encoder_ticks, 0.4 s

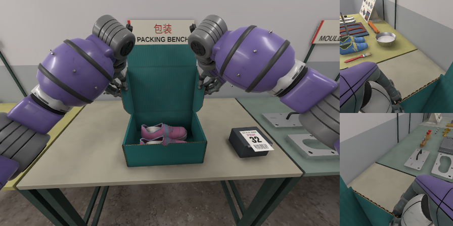R joints 115 23 -69 77 -134 102 -51, 679 -124 273, 45 31 -84, 27 -94 -20, 0, tips 15 39 124, 18 52 124, 5 52 124, -12 51 121. L joints 102 22 -47 82 27 -114 121, 663 170 273, 48 -27 -84, -18 -96 20, 0, tips 16 -39 124, 21 -51 125, 5 -52 124, -12 -51 121. Torso joints 434. Base. Head 0 33. Camera 175 0 486, 84 0 -55, 0 -100 0
3358,2305,1261,2919,522,3210,1469,0,15,39,124,18,52,124,5,52,124,-12,51,121,3211,2297,1509,2983,2359,751,3422,0,16,-39,124,21,-51,125,5,-52,124,-12,-51,121,434,0,0,2048,2046,2426

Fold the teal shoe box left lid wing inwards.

3332,2377,1188,3128,496,3192,1767,0,19,70,109,19,37,117,5,46,122,-12,48,119,3112,2340,1495,3182,2306,747,3652,1,19,-70,109,19,-33,116,5,-45,121,-11,-47,120,433,0,0,2048,2046,2426
